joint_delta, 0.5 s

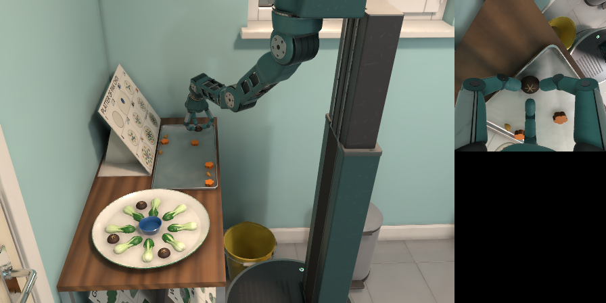R joints 58 37 50 -13 -49 -161, 364 -486 15, -1 0 -100, -30 95 0, 35, tips 0 -26 137, 22 13 137, -22 13 136. Torso joints 690. Base. Camera 300 1148 935, -3 -84 -54, -100 3 1

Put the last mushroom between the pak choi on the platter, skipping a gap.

R488475524488501523501t500500500i500500500m500500500 B500500500
